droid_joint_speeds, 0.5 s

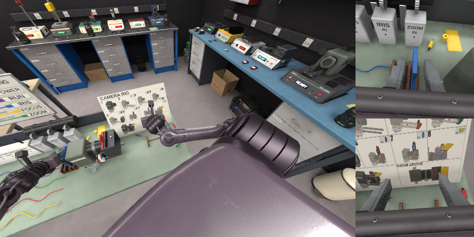R joints 9 45 -45 120 50 -73 -148, 520 -267 209, 70 -32 -64, -43 -90 -3, 76. L joints 50 39 -66 65 -18 -7 -117, 733 198 142, 74 -35 -57, -43 -90 0, 28. Torso joints 889. Base. Camera 109 -55 744, 43 -45 -78, -72 -69 0

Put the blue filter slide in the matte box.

[0.00, 0.00, 0.00, 0.00, 0.00, 0.00, 0.00, 0.31, 0.00, 0.00, 0.00, 0.00, 0.00, 0.00, 0.00, 1.00, 0.000, 0.000, 0.000, 0.000]
